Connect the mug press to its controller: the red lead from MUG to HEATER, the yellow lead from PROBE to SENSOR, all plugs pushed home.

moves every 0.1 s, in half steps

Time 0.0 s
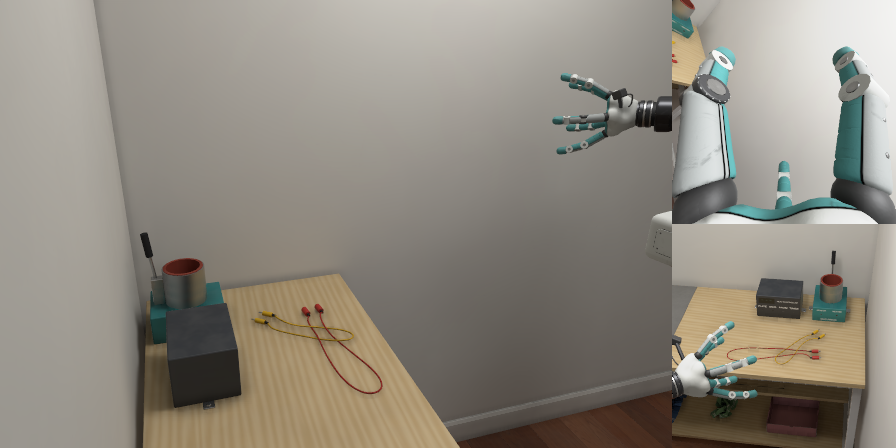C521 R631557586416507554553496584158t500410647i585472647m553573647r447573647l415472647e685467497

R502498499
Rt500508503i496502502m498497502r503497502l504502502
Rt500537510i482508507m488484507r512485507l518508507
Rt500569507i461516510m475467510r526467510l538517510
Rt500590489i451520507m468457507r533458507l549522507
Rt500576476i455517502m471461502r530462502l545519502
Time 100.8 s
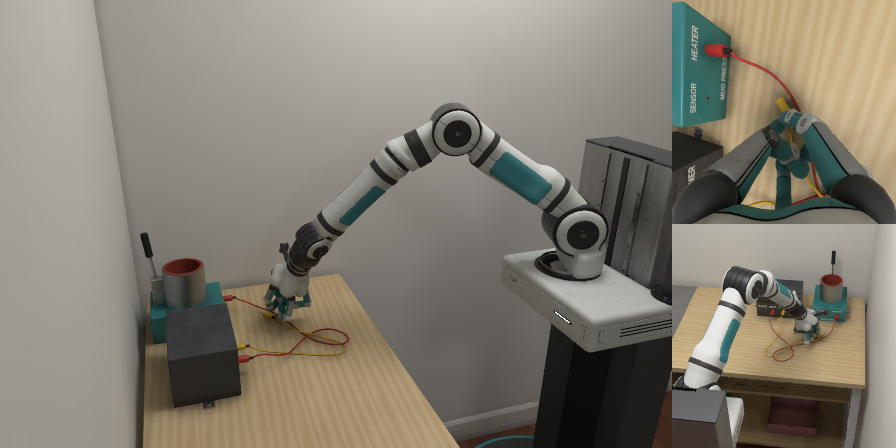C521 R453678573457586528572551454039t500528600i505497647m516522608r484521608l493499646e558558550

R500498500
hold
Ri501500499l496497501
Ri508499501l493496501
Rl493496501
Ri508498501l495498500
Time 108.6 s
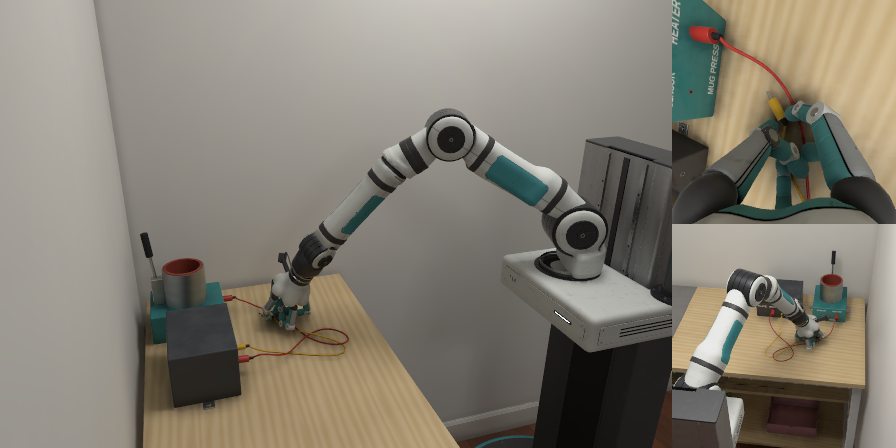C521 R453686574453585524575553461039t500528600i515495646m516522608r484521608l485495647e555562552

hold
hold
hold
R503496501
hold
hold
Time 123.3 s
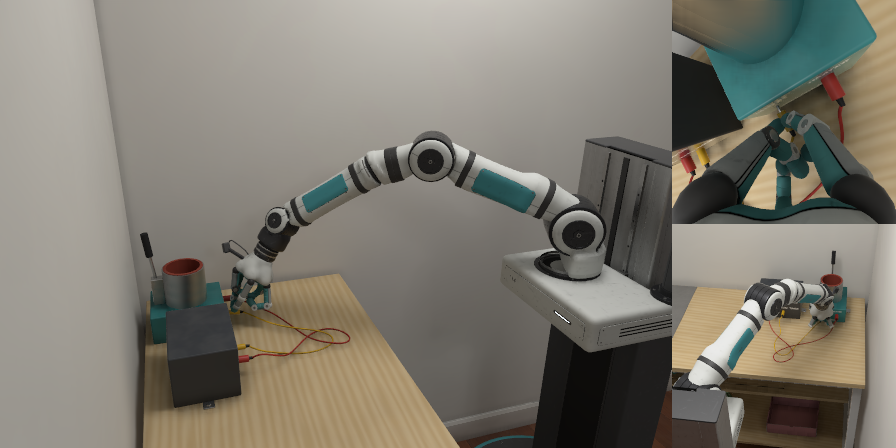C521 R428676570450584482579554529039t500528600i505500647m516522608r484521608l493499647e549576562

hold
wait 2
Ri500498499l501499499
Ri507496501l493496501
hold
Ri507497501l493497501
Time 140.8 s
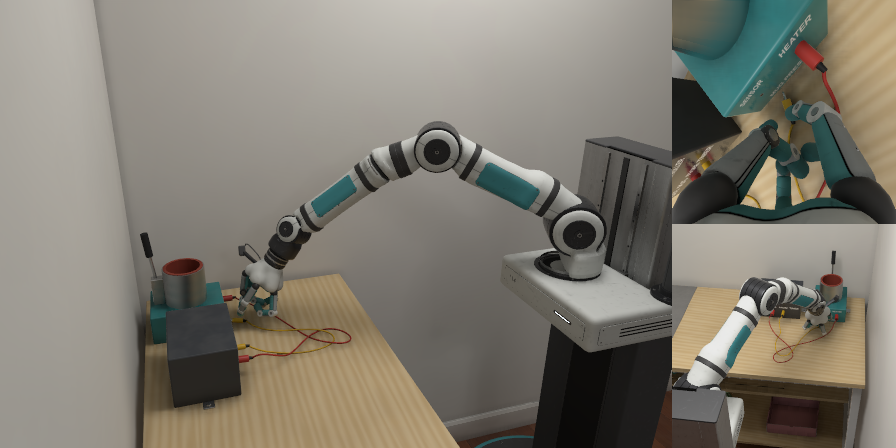C521 R434679570446584492584554499039t500528600i516495646m516522608r484521608l485495647e551570560

R516512497492536494500
R514512497494526496500
R510506499497516497500
R506504500
hold
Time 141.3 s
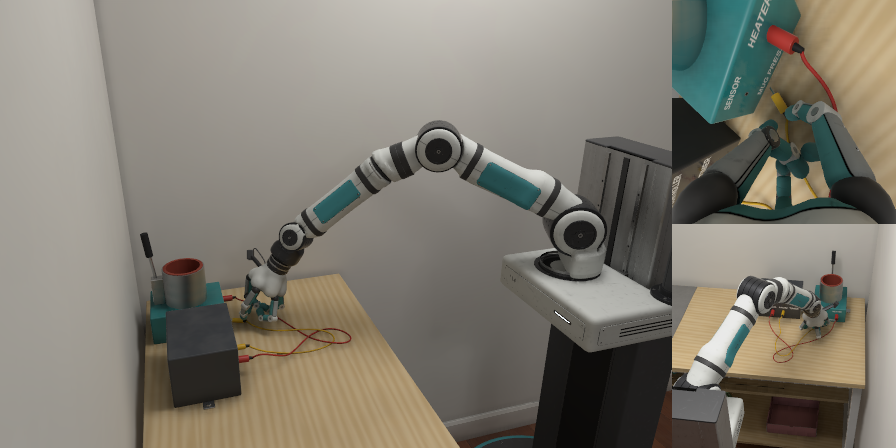C521 R436682570448585498584551482039t500528600i516495646m516522608r484521608l485495647e551569558

hold
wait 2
R499506503503498501500
R495512504504496501500
R494512502
R496508501
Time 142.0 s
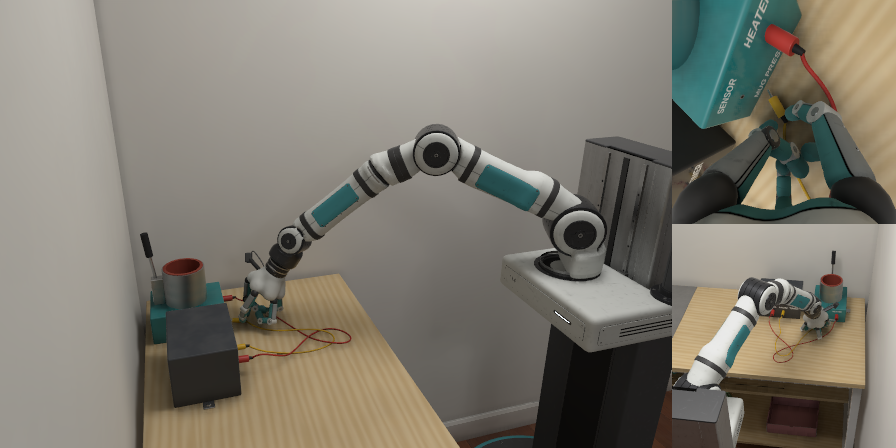C521 R435685570448585498584551485039t500528600i516495646m516522608r484521608l485495647e550572558

hold
hold
R502498499
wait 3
Ri493503499l507502499
hold
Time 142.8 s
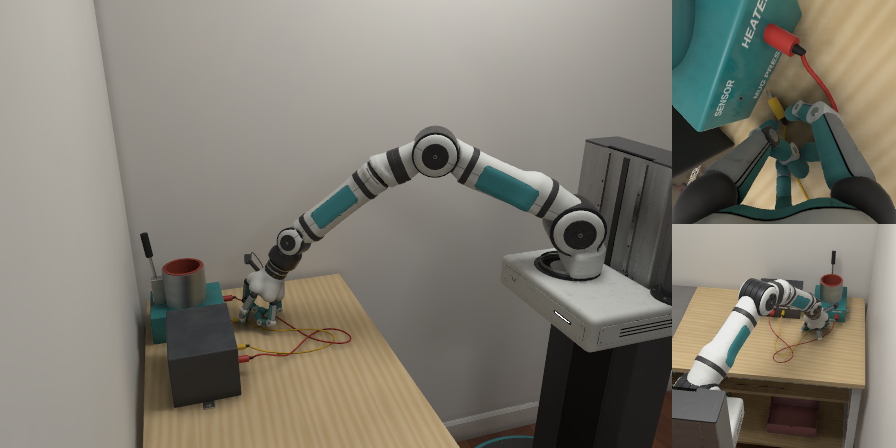C521 R435685570448585498584551485039t500528600i515495646m516522608r484521608l486495647e550572558

Ri493503499l507502499
Ri494502499l506502499
hold
Ri495501499l505502498
Ri493501497l507502497
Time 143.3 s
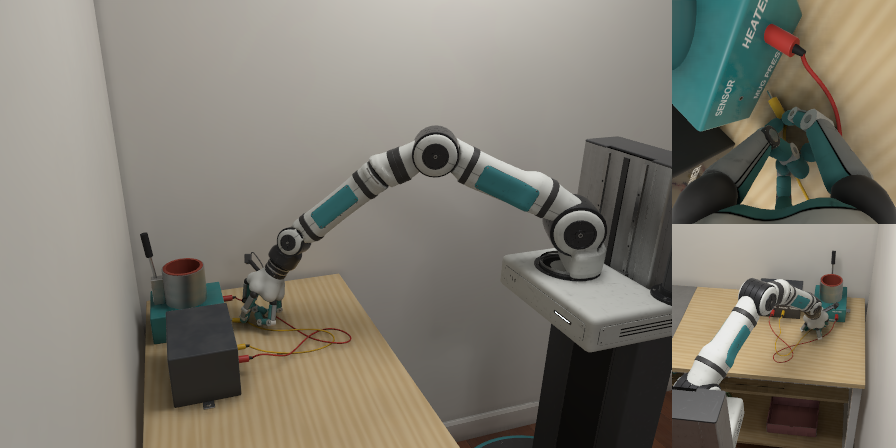C521 R435685570448585498584552485039t500528600i508498647m516522608r484521608l492497647e550572558

Ri490502496l509503495
Ri489502494l512503493
Ri487502492l514503491
Ri487501492l515503491
hold
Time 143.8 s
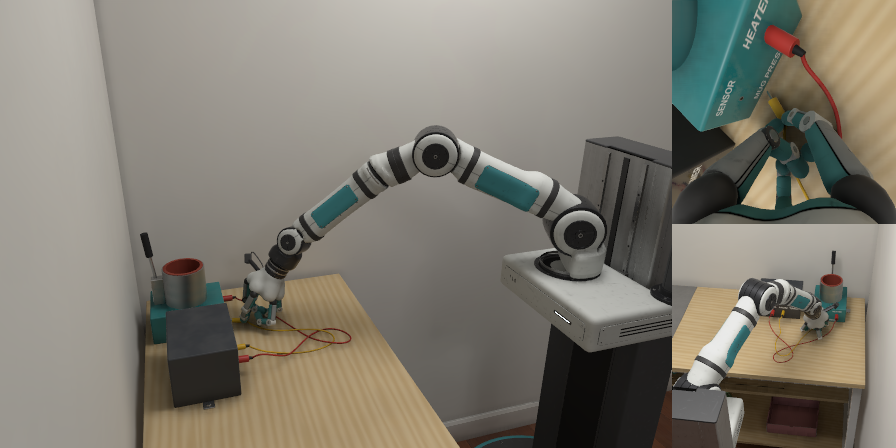C521 R435685570448585498584552485039t500528600i508498647m516522608r484521608l491498647e550572558

hold
R502496499
R502492499
R503484501500496500500
R505480503502490499500i500500499l500499500
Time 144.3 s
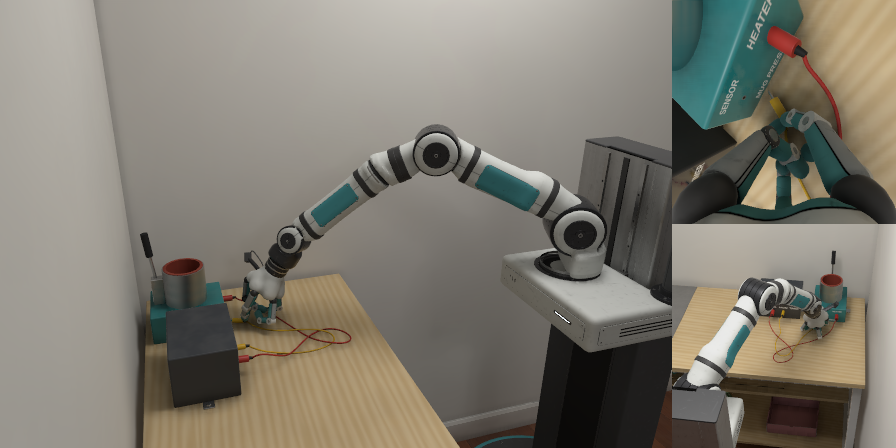C521 R435684570448585498585551486039t500528600i506498646m516522608r484521608l495499646e550571558

R506474504504484501500
R506478504504484501500
R503488503503490501500
hold
Rl501500499
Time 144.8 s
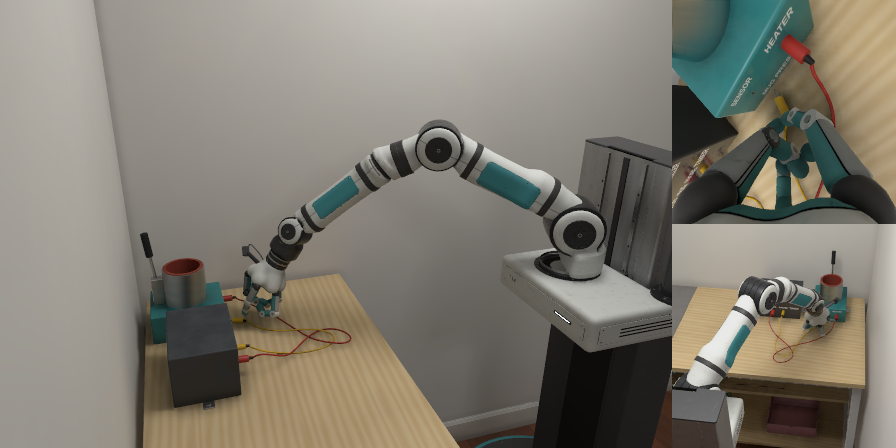C521 R436680571448585495585552496039t500528600i507498646m516522608r484521608l493498646e552569559

Ri504499501l495498500
Ri507497501l493497501
Ri508497501l493497501
Rl494498501
Rl497499500
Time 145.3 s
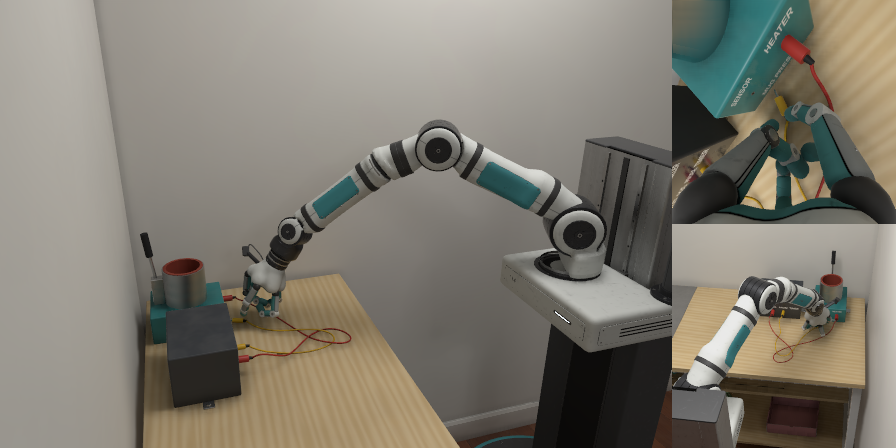C521 R436680571448585495585552496039t500528600i515495647m516522608r484521608l486495647e552569559

Ri501500500
hold
hold
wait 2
R501506497500506500500
R500516494500512500500
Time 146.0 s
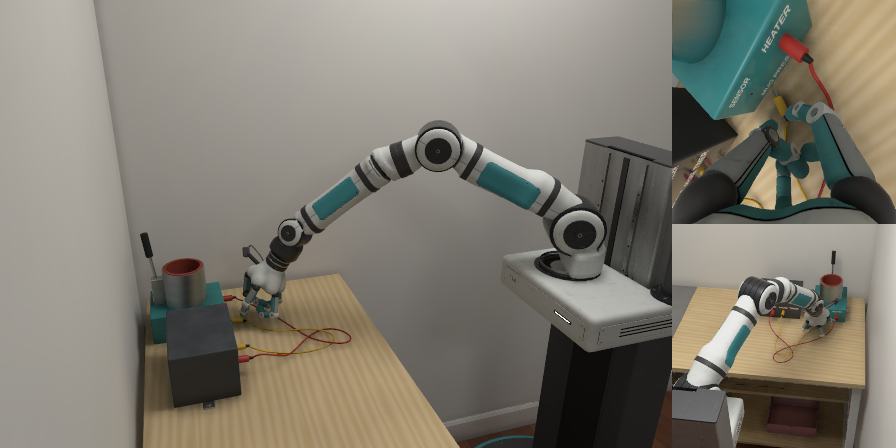C521 R436681571448585496585552493039t500528600i515495647m516522608r484521608l485495647e551570559

R500520494499512498500
R499518496499510498500
R499512498500506500500
R500508500
R503504501
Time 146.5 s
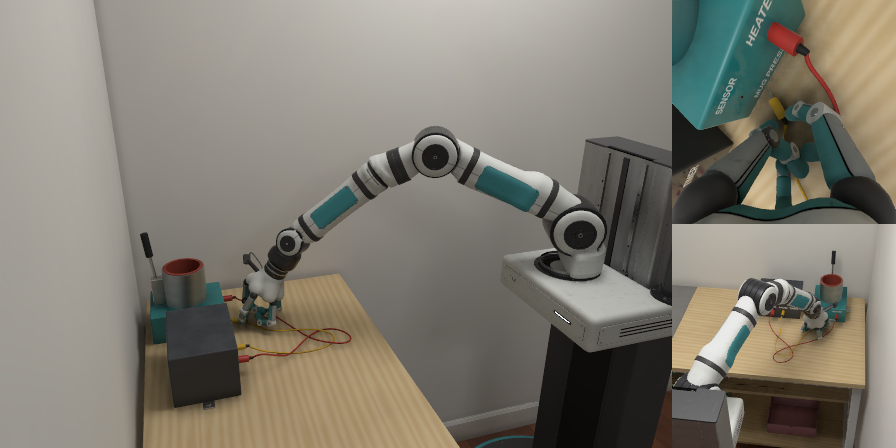C521 R435685570448586499585551488039t500528600i515495647m516522608r484521608l485495647e550572558

R503502501
hold
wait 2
Ri493502499l507502499
hold
Ri492503499l507503499
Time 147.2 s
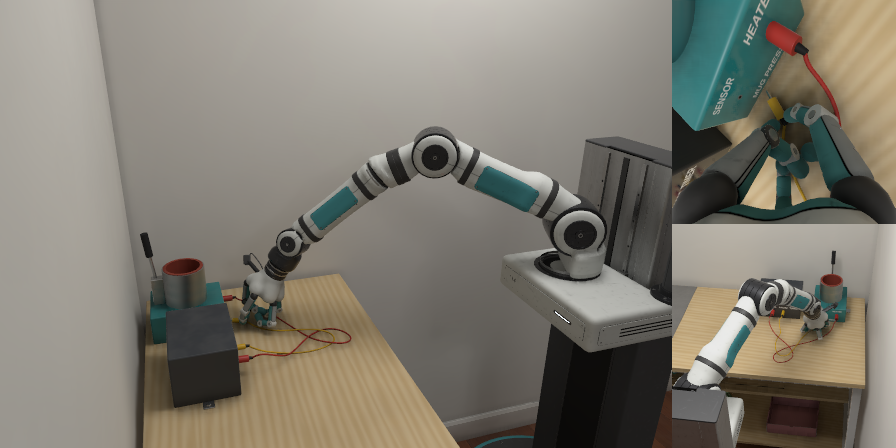C521 R435686570448586499585551488039t500528600i511496646m516522608r484521608l489496646e550573558

Rl506502499
Ri495502499l508503498
Ri493502497l509502497
Ri490502495l511503495
Ri487502493l513502493
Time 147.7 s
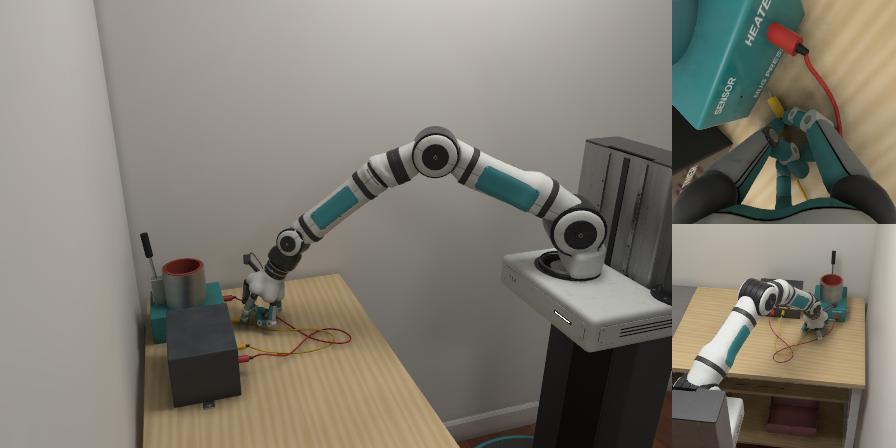C521 R435686570448585499585551488039t500528600i509498647m516522608r484521608l492498648e550573558

Ri485502491l513502492
Ri484502490l511500493
Ri483501490l509499494
hold
hold
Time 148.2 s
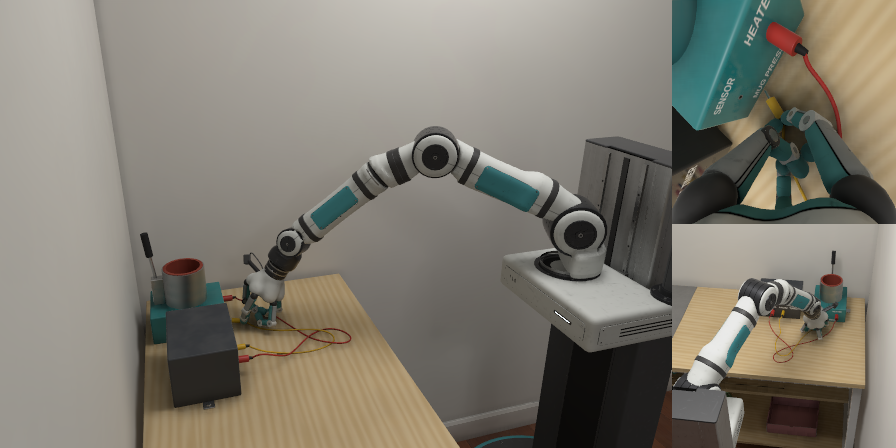C521 R435686570448586499585551488039t500528600i507497647m516522608r484521608l490498648e550573558

R502494499
R502490499
R502484499500498500500
R503480501500494500500
R506476504503488501500
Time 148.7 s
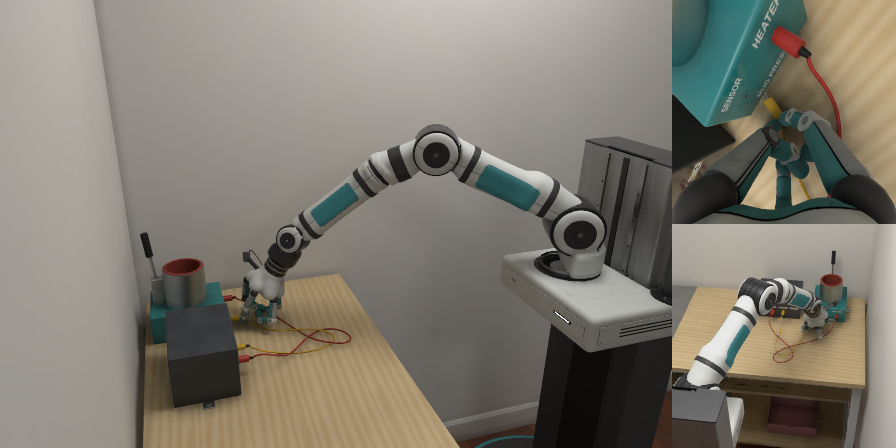C521 R435683570448586498585551489039t500528600i506496646m516522608r484521608l489498648e550571558

R508476504504482501500
R508476506504476501500
R509480508504472501500
R509484508504472501500
R508488506504474501500
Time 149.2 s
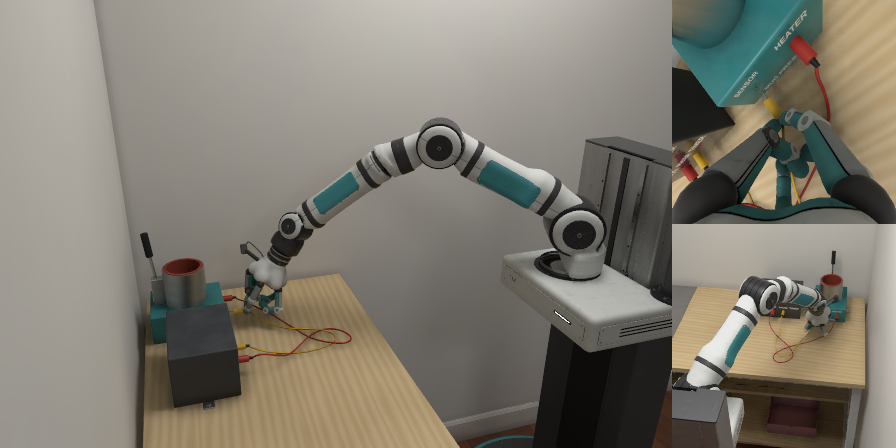C521 R437678572449586491585552511039t500528600i506496646m516522608r484521608l489498648e553568561

R506492504503478501500
R505494503503484501500
hold
R504498501500498500500
R503498501500498500500
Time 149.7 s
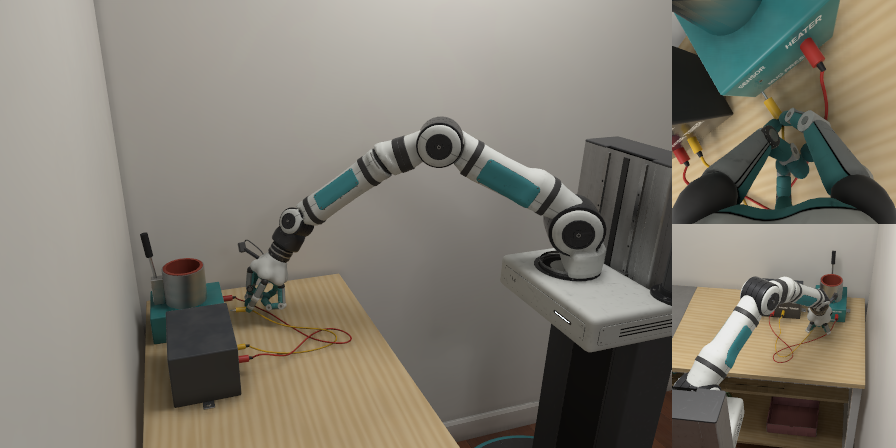C521 R438677572450586486583552522039t500528600i506496646m516522608r484521608l489498648e553568562

hold
hold
hold
R499498498501502497500
R496498499502506493500
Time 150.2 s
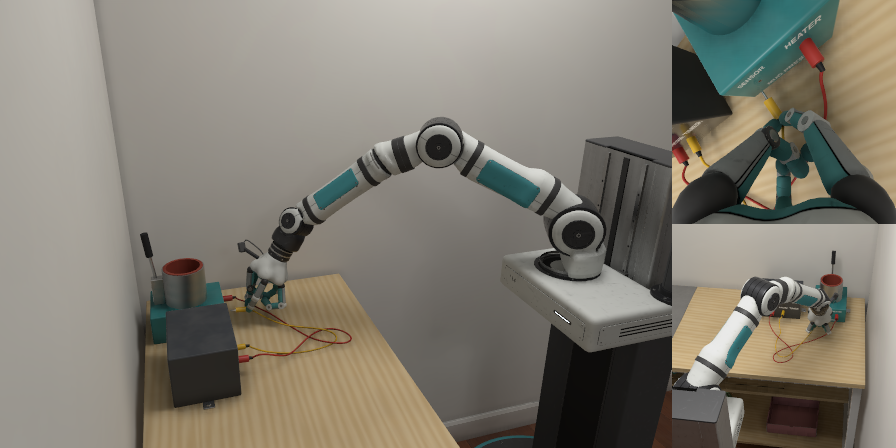C521 R438677572451586487583551523039t500528600i506496646m516522608r484521608l489498648e553569562

R494496500502506493500
R496496501503504495500
R499498503
R501498502501502497500
hold
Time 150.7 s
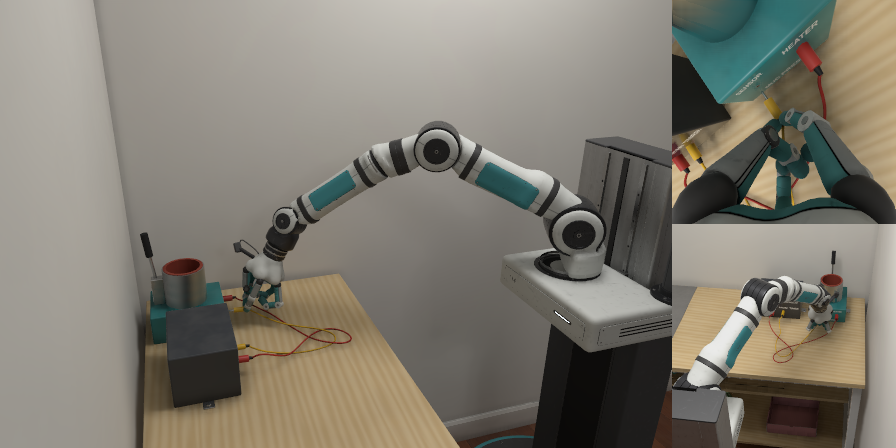C521 R436677573454588489586547521039t500528600i506496646m516522608r484521608l489498648e551570561

R502498499500500500500
hold
hold
R499496496
R494494496
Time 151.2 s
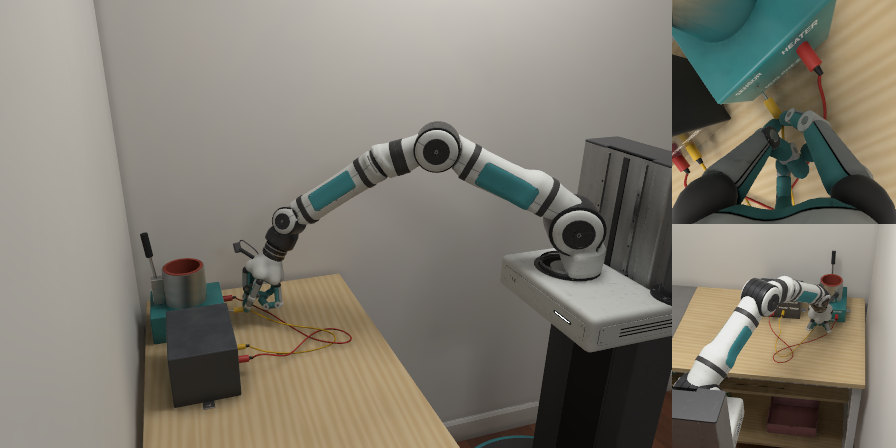C521 R436677572455589490586546520039t500528600i506496646m516522608r484521608l489498648e551571561

R490496495
R490496495
R492498496
R493496498
R494496496
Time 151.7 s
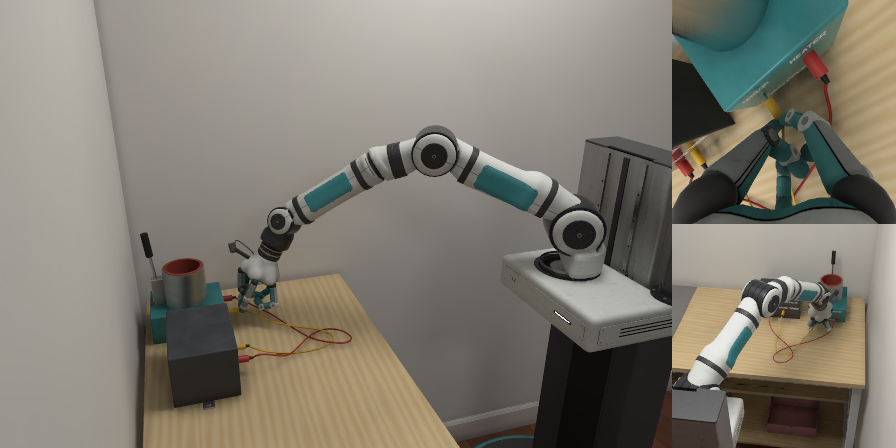C521 R433677571455589490586546520039t500528600i505497646m516522608r484521608l488499648e550573561

R492496496
R491496497
R490494495
R492496496
hold
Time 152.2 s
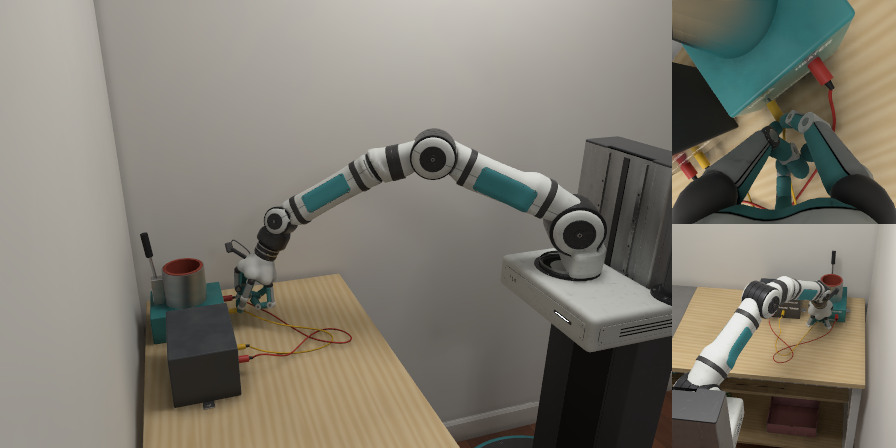C521 R431676571455589490586546521039t500528600i504499645m516522608r484521608l488501648e549575560

hold
hold
Ri507498501l496499500
Rl495498500
Ri507498501l493497501
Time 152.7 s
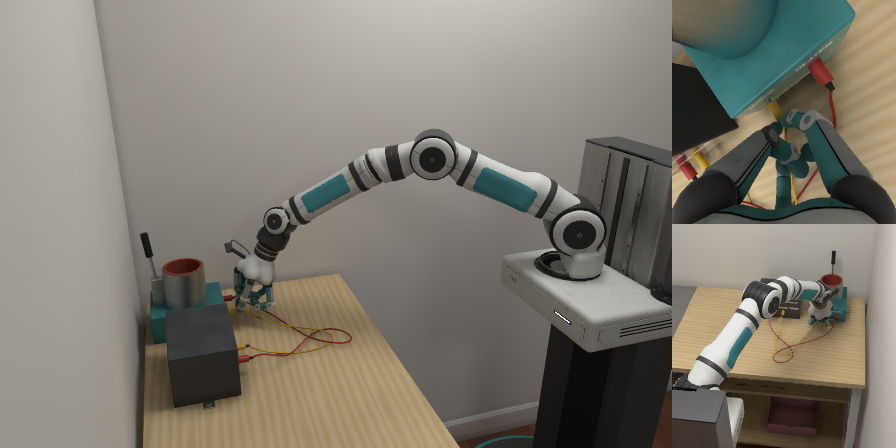C521 R431676571455589490586546521039t500528600i507498645m516522608r484521608l486501647e549575560

Ri509497502l496498501
Ri506498501l500498500
Rl502497499
Rl502497499
hold
Rl500498499
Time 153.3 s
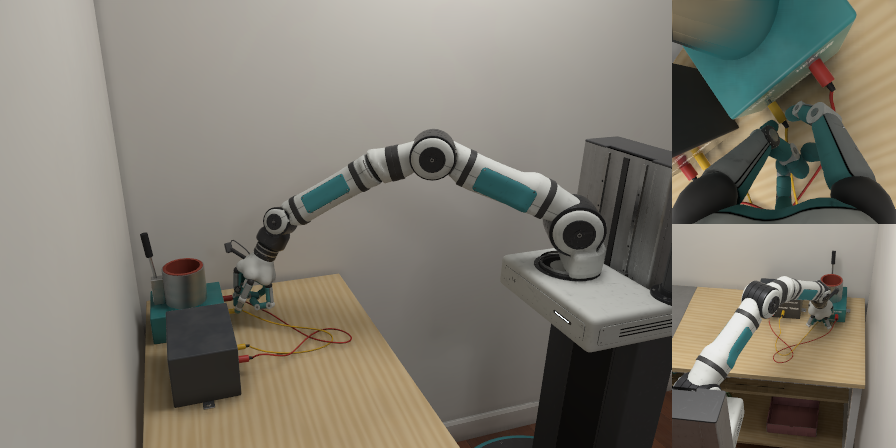C521 R431677571455589490586546520039t500528600i515495646m516522608r484521608l484496647e549575560

hold
Rl500499500
hold
R504498499
R510506499497494505500
R515512501496488512500
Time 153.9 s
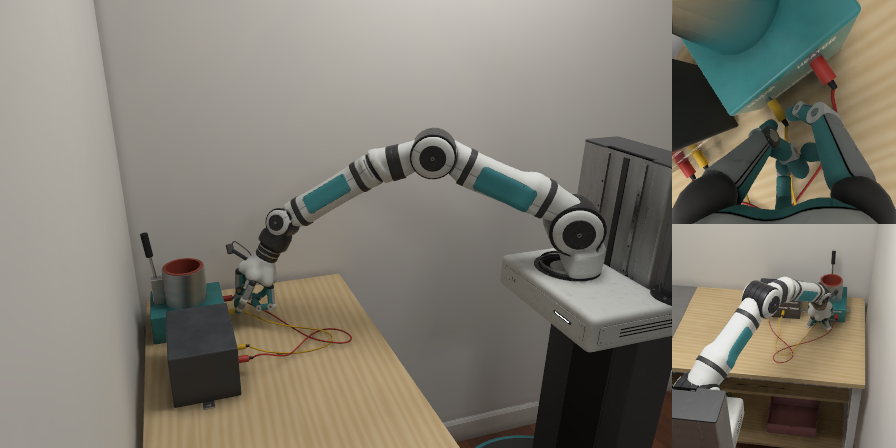C521 R432678570453587487584549523039t500528600i515495646m516522608r484521608l484495647e549574561

R511510503497490509500
hold
R502498499
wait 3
Ri492502499l507502499
hold
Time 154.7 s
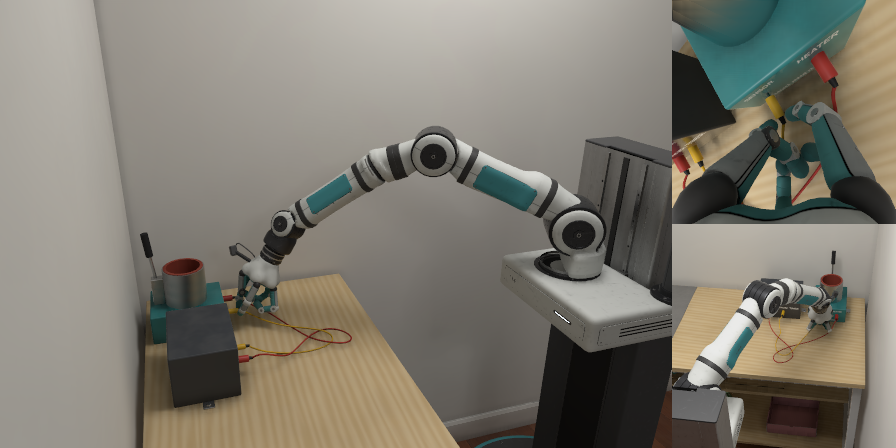C521 R433679571451586485582551525039t500528600i514496647m516522608r484521608l486495647e550573562

Ri492502499l508503499
hold
Ri492502498l507502498
Ri490503496l511503495
Ri488503494l513503493
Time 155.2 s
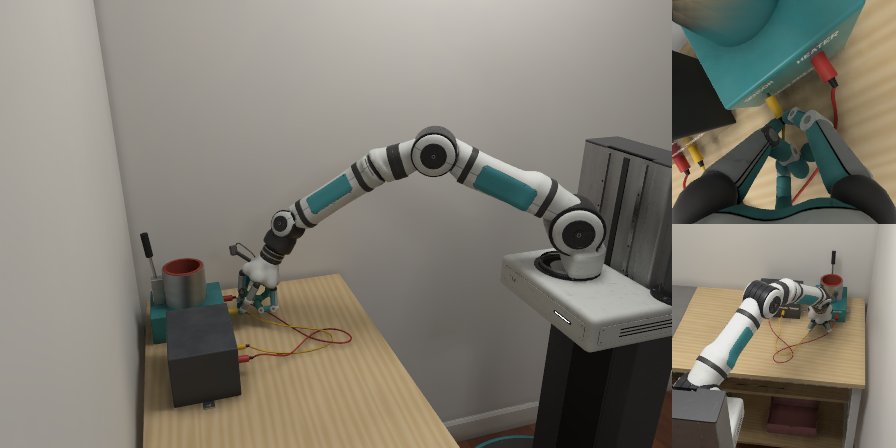C521 R433679571451586485582552525039t500528600i509498648m516522608r484521608l491498648e550573562

Ri485503491l516503490
Ri485502491l516502490
Ri485501491l516501490
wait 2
R497496499
R492496496
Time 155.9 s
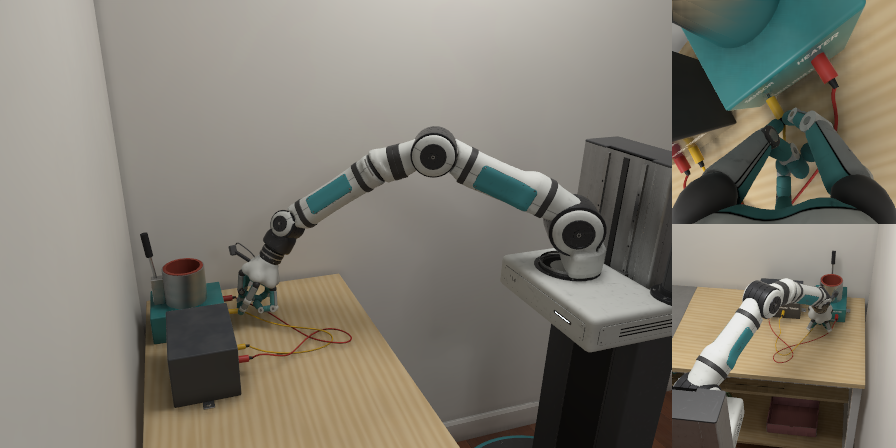C521 R432679571451586485582551525039t500528600i508499647m516522608r484521608l491499647e550574562

R490494495
R488494496
R485494494
R484494495i497494499l504495499
R483494493i495489498l506490498
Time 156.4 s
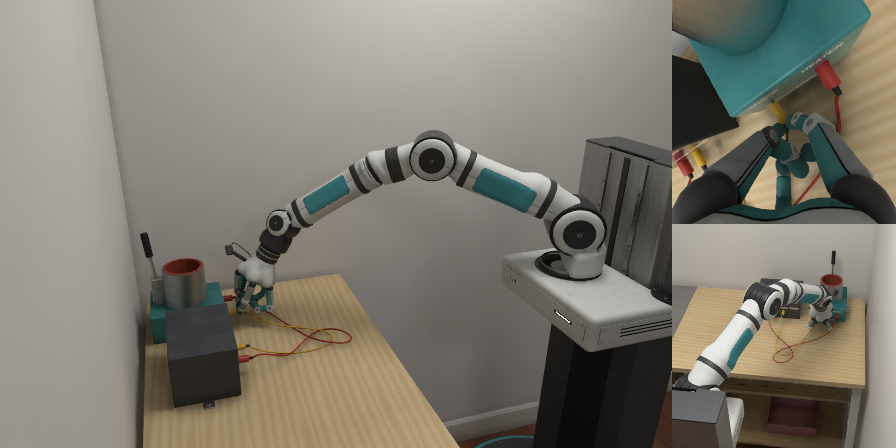C521 R430678570452586485583551525039t500528600i509505645m516522608r484521608l491505646e549576562

R480492492i495489498l507489498
R479490492l507489498
R479492492i493489499l507490498
R483494493i492490499l508490498
hold
hold
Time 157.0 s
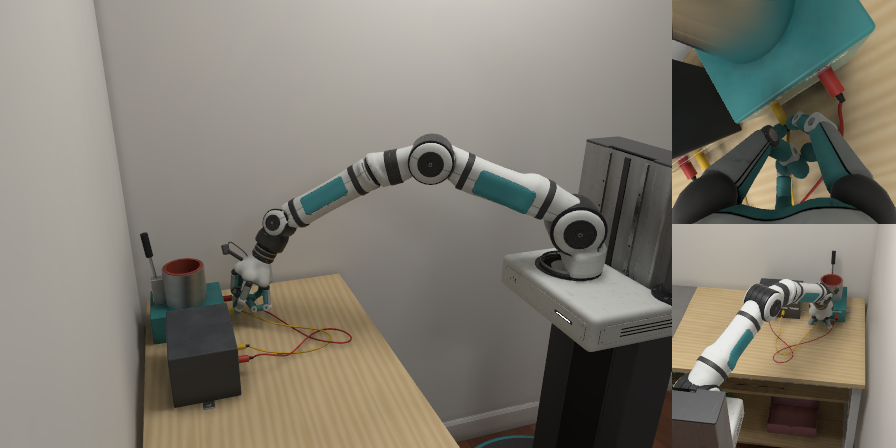C521 R428677570452586485583550525039t500528600i509506645m516522608r484521608l491505645e548578561

R496498495
R504500499
R508502499
R511502501
R506500500501500502500
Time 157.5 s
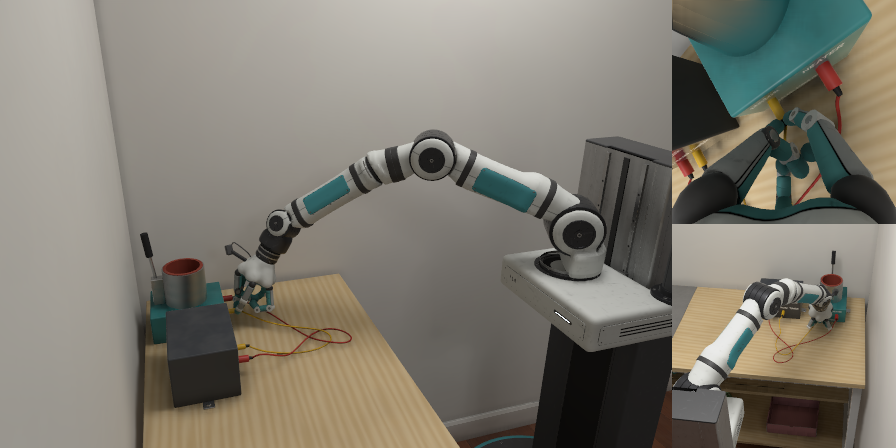C521 R431678570451586485582551525039t500528600i509498647m516522608r484521608l492498646e549575562

Ri494499497l504500498
Ri491501495l506502497
Ri488502493l508503496
Ri498499497l496499499
Ri504496500l493496501
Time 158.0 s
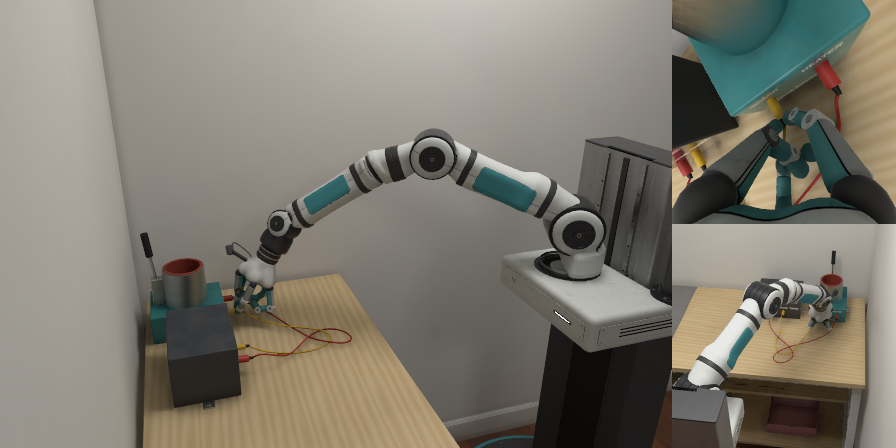C521 R431678570451586485582551525039t500528600i509498646m516522608r484521608l490498646e549575562

Ri506494501l493495501
Ri507493501l493495500
Ri509494503l497499500
R502498499i505498502l500501500
Ri500502500
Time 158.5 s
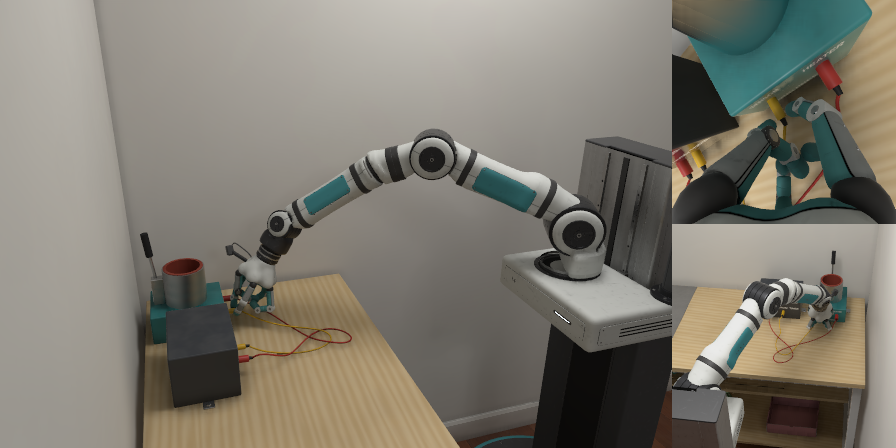C521 R431678570451586485582551525039t500528600i519492648m516522608r484521608l484494647e549575562

Ri497504499
hold
hold
R511476503
R523454507
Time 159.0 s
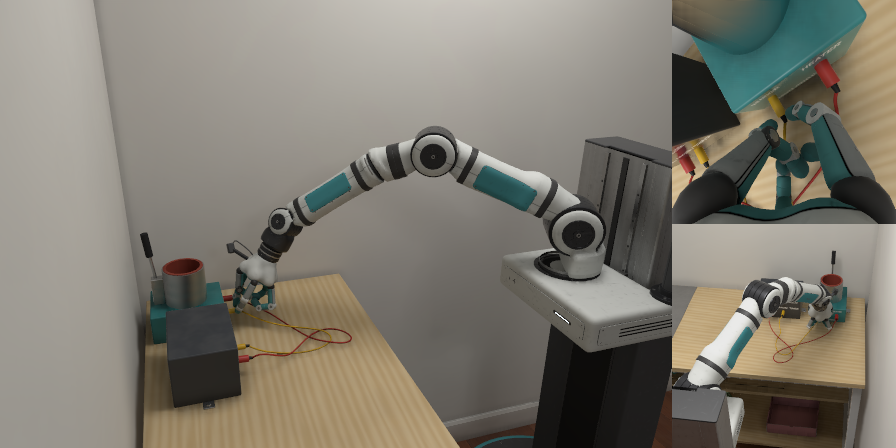C521 R432675570451586485582552525039t500528600i516495647m516522608r484521608l485495647e550573562

R549436513
R572430520
R584430525
R586436524
R577446523
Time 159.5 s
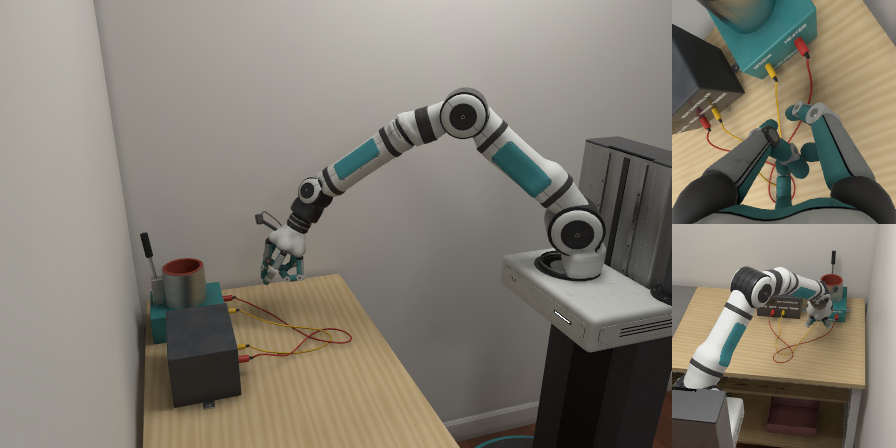C521 R452657576450585485582552525039t500528600i516495647m516522608r484521608l485495647e565552562

R568454520
R551464515
R535474510
R518486504
R507494502
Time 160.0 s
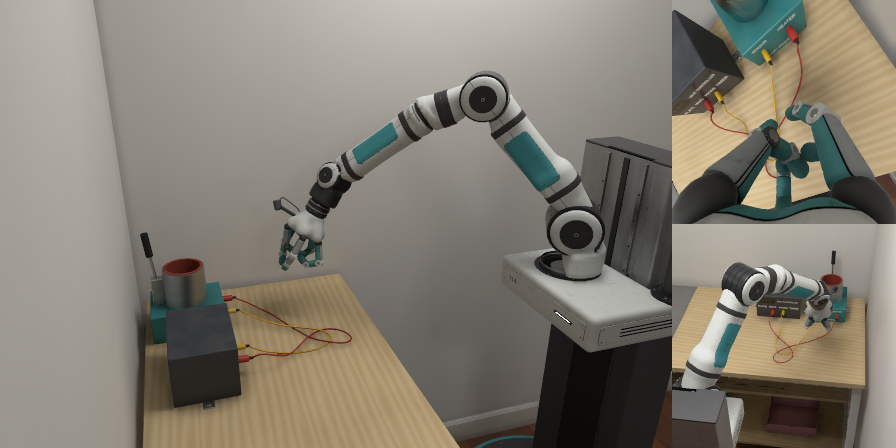C521 R462651579450586485582552525039t500528600i516495647m516522608r484521608l485495647e575543562

hold
hold
hold
hold
hold
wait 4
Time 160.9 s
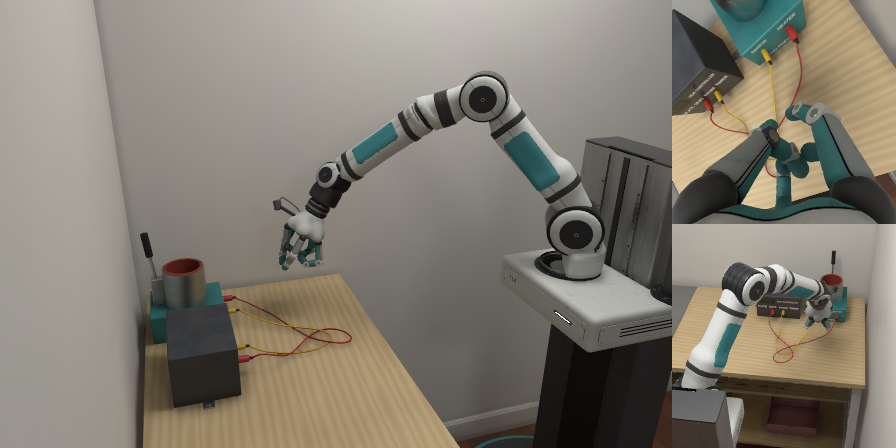C521 R462651579451586485582551525039t500528600i516495647m516522608r484521608l485495647e575543562

hold
hold
hold
hold
hold
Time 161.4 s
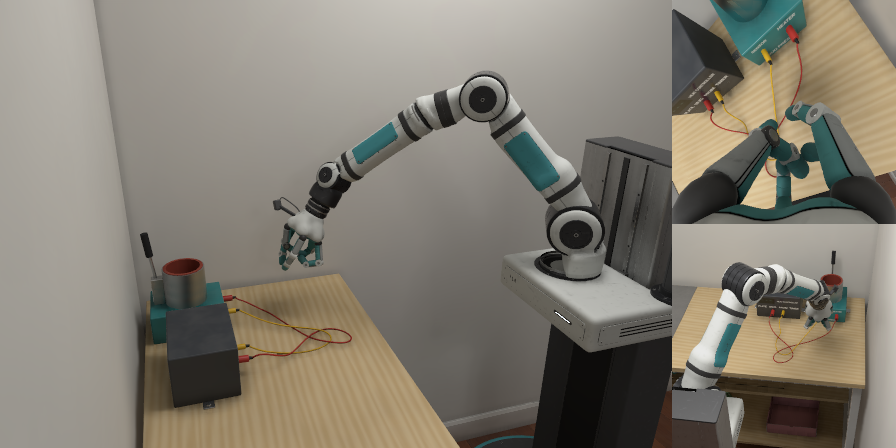C521 R462651579451586485582551525039t500528600i516495647m516522608r484521608l485495647e575543562

done
